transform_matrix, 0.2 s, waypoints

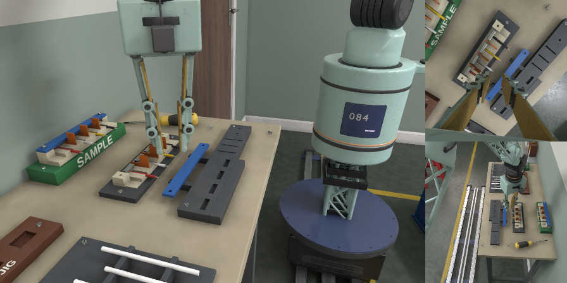R 707 -430 81, 0 0 -100, -47 88 0, 31. Base. Camera 1170 -202 336, -85 -27 -46, -29 96 -2
matrix: -0.883 -0.470 0.002 0.707 -0.470 0.883 -0.001 -0.430 -0.001 -0.002 -1.000 0.081; gripper: 0.031
base: 0.000 0.000 0.000

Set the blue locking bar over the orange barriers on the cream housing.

matrix: -0.980 -0.197 0.002 0.702 -0.197 0.980 -0.003 -0.413 -0.001 -0.003 -1.000 0.080
